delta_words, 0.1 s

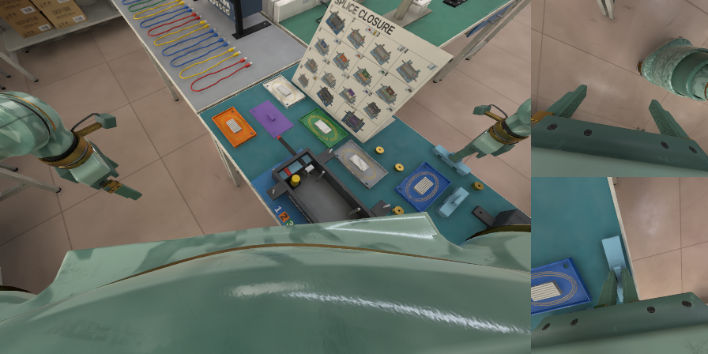R 654 525 308, -1 100 2, 83 0 55, 11. L -361 412 174, 1 100 0, 72 -1 -69, 110. Base. Camera 557, 0 92 40, 100 0 0

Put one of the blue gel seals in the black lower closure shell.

R up 10 near 1 tipaway 0 close 10 L right 0 B500500500
